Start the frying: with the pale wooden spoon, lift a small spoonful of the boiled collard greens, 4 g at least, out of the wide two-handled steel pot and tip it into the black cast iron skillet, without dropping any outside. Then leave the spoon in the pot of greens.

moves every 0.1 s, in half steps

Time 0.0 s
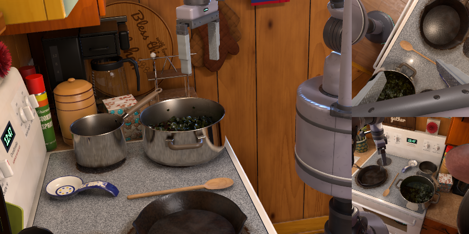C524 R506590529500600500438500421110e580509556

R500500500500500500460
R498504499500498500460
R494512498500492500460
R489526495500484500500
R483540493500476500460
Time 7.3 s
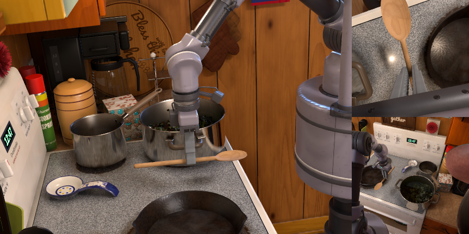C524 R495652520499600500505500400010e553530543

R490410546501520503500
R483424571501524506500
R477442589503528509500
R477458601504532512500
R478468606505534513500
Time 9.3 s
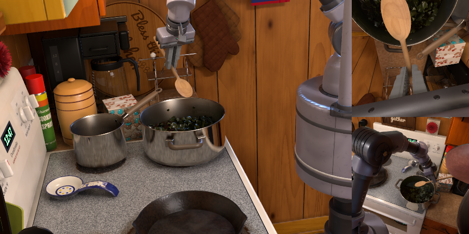C524 R485617619481588544408500462010e565517576

R504488568517532504500
R502488557515528503500
R502492540510522502500
R500496524507514500500
R501498513
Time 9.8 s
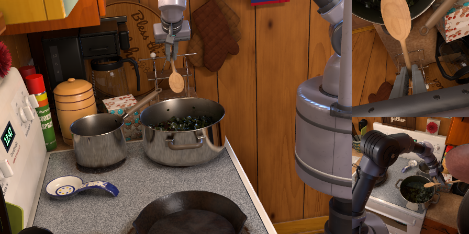C524 R486614634493581558401500487010e559521579

hold
hold
hold
R500508500502500501500
R502518501506500502500
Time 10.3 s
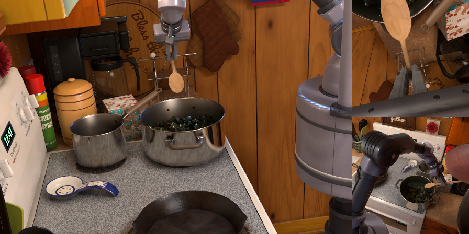C524 R486615635493581559401500488010e559521579

R505532503512500501500
R507546505514500500500
R508556503516500501500
R508562498518500503500
R508562491515500503500
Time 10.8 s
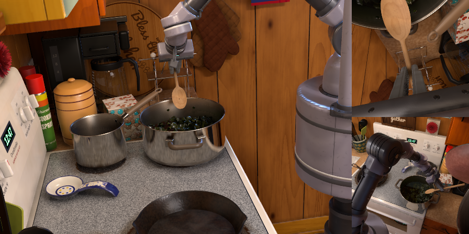C524 R488628636492572569401500488010e552527578

R509558484510500502500
R507552476507500500500
R506546470
R506542467
R504542469497500501500
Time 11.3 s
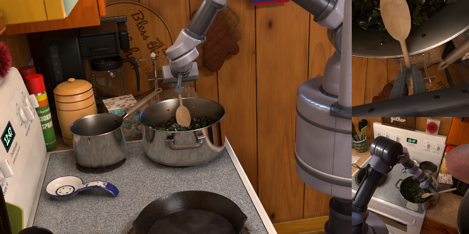C524 R490641629492567573401500489010e545534574

R503538468496500499500
R503534468494500498500
R503534463490498498500
R501526467488500499500
R503518468487500501500
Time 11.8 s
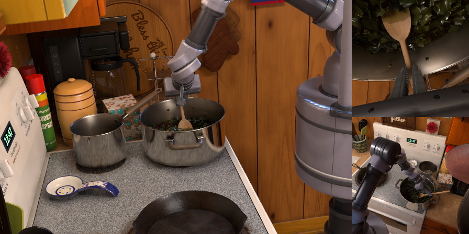C524 R490650619492572569401500488010e543537570

R504514466486500500500
R504512466487500498500
R504512466485500497500
R504512466485500497500
R503512468487500498500
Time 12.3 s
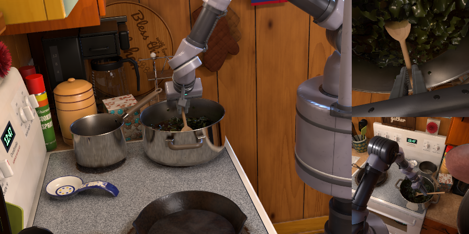C524 R492654610493580559401500488010e544535569

R503510471486500500500
R503506475484500499500
R504498483482500497500
R501492491482500497500
R500490500480500498500
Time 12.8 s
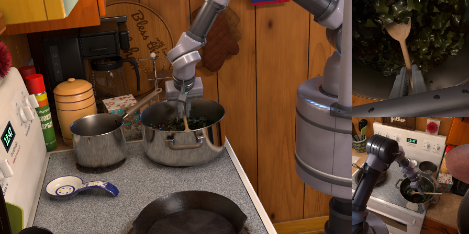C524 R492654604494588547401500488010e546532570

R499488504478500497500
R499486509478500497500
R499488512478500497500
R498486513477502498500
R499486516475502497500
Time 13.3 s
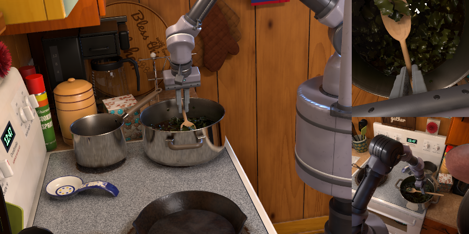C524 R492651606497596527401500488010e550529578

R499486516476500496500
R500484514478500497500
R498480513480500498500
R499474516480500498500
R497472518480500498500
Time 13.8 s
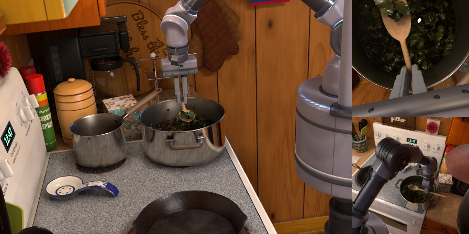C524 R492645610500600506401500489010e552529587

R497470518480500498500
R497472515480500498500
R498476513482500497500
R500482510488500499500
R501490506493500500500
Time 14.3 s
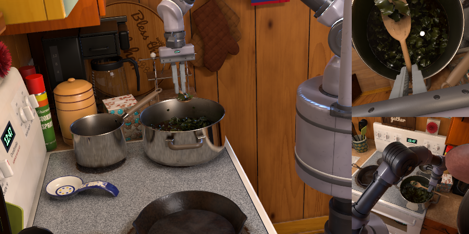C524 R491638614501599489401500488010e554531594

hold
hold
R500500500
hold
hold
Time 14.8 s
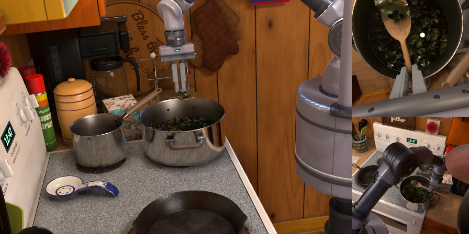C524 R491638615501599488401500488010e554531594

R501498488
R501498474500502500500
R501496452500506500500
R502494433500508500500
R503494419500510500500
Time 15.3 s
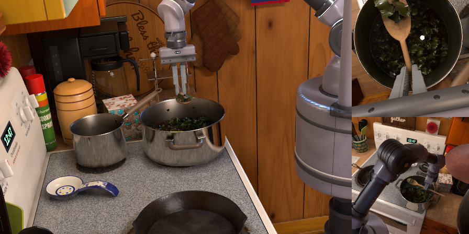C524 R492637605501599488400500492010e555528589

R505494411500510500500
R505494409498510499500
R504492410498510499500
R504494410500510500500
R507498410500510500500
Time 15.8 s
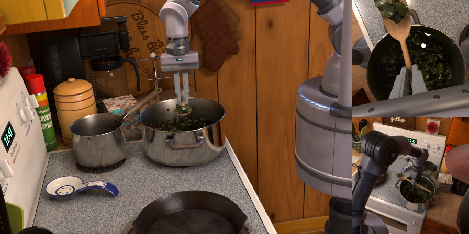C524 R493635580500599490400500502010e558522576

R508500411498510499500
R510502412498510499500
R510506415500510500500
R513510414500508500500
R515512418500508500500
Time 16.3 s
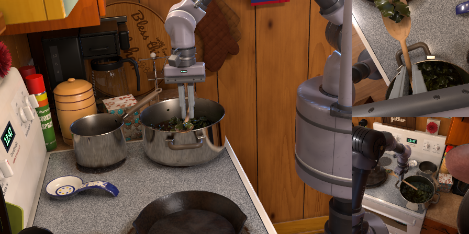C524 R496637555499600491401500512010e560520564

R516516421500510500500
R517518422500510500500
R519520423500508500500
R519522423500508500500
R519522423500508500500
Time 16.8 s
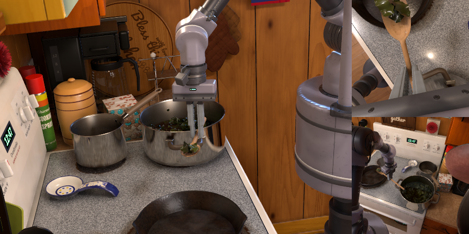C524 R501641535498600493402500520010e560521553

R518522425500508500500
R518522425500508500500
R520520426501508496500
R523520428501510491500
R523516435501514484500
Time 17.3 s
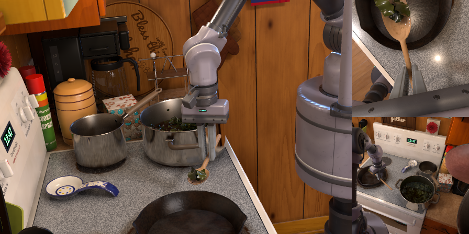C524 R507648512501600495404502529010e559526541

R525514447500516476500
R523508463499516470500
R520502478500516466500
R518500488498516464500
R515498493497516466500
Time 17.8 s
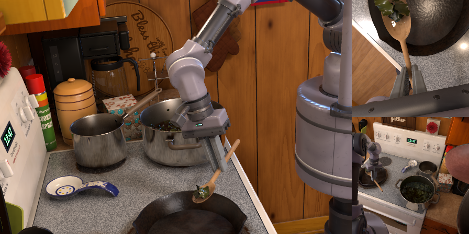C524 R514650503528596494414528544010e551536536

R513496495496516468500
R515496493496516468500
R513498492496518468500
R511498491496518468500
R511496491494520469500
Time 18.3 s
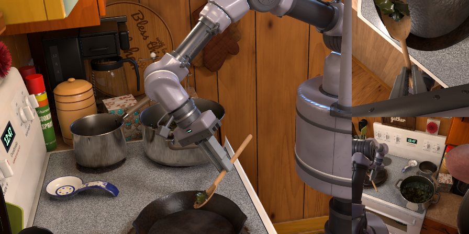C524 R517649501552584486433551554010e542549537

R511496491493520468500
R511498491492520470500
R510498490492520470500
R508496488493522471500
R506498487492522473500
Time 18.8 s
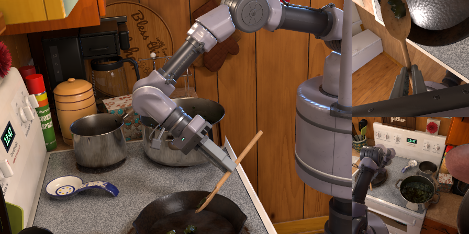C524 R520648498571563467465571561010e535561541

R508498488491522472500
R505496489489524473500
R504496488490522476500
R504498491492520477500
R503500492494514484500
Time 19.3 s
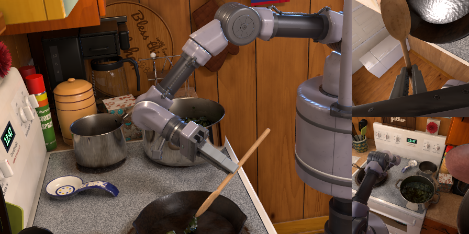C524 R522647494575541448497581558010e531569546

R501500496497508491500
R501498498498504496500
R500500500
hold
hold
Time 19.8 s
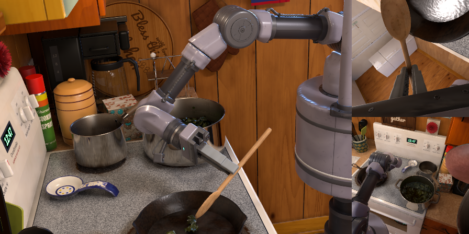C524 R522647494574536444503582557010e530571547

hold
hold
R501496506501498503500
R500492510502494508500
R501486520504486515500
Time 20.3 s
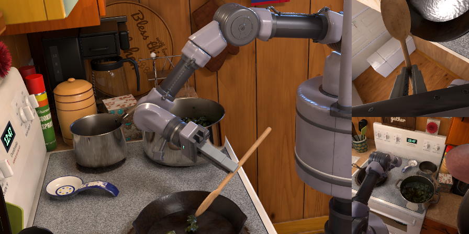C524 R522646495574539445499582557010e531569547

R499482529508482520500
R498478535509478526500
R498476538508476527500
R497476537508476530500
R495476538508478530500
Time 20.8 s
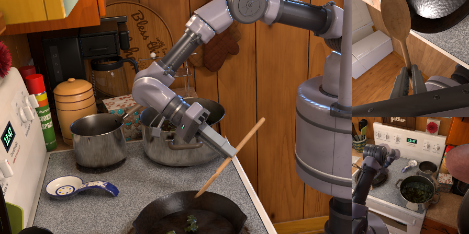C524 R521640504571560463468574559010e536554547

R493474541508478530500
R490476546508476530500
R486478551508476530500
R483478559509476528500
R478478567509476528500
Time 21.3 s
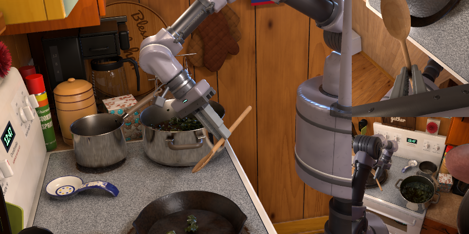C524 R518634518556581481437556554010e545537549

R473480574509474528500
R470482582511474527500
R467482587512474525500
R465484590512472525500
R462484593511472527500
